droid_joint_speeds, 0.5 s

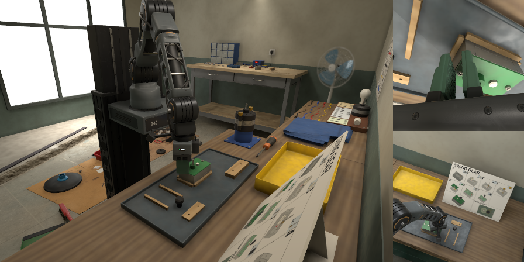R joints 23 43 101 0 35 116, 490 -180 60, 0 0 -100, -67 74 -1, 13. Torso joints 535. Base. Camera 932 -618 432, -62 69 -37, 74 67 2

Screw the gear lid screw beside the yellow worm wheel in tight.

[0.00, 0.07, -0.14, 0.03, 0.07, -2.22, 0.87, 0.000, 0.000, 0.000, 0.000]
